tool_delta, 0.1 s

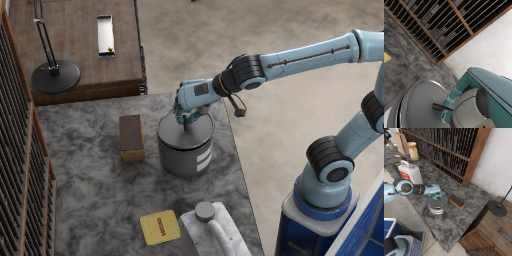R -41 1212 1186, -26 94 22, -96 -22 -16, 0, tips 18 43 147, 19 65 149, 8 52 79, -11 48 70, -25 47 63. Camera 1378, -1 72 69, 100 2 0

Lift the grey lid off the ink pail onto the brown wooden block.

R494506477t505538482i508463479m500500497r499501497l500501498
